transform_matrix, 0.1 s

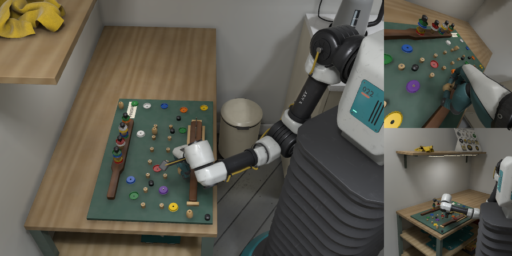R 383 -356 51, 0 0 -100, -15 -99 0, 7, tips 18 31 106, 18 62 108, 6 44 68, -10 40 61, -21 40 55. Base. Camera 769 324 1048, -37 -60 -71, -85 53 0
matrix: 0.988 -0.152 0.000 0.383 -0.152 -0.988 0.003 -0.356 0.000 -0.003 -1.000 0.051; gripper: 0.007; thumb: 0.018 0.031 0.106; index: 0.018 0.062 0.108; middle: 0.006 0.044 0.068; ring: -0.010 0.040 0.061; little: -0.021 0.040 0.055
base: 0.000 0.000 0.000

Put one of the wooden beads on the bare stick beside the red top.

matrix: 0.998 -0.055 0.000 0.350 -0.055 -0.998 -0.003 -0.380 0.000 0.003 -1.000 0.085; gripper: 0.000; thumb: 0.018 0.035 0.104; index: 0.019 0.056 0.105; middle: 0.006 0.044 0.065; ring: -0.010 0.041 0.058; little: -0.021 0.040 0.054
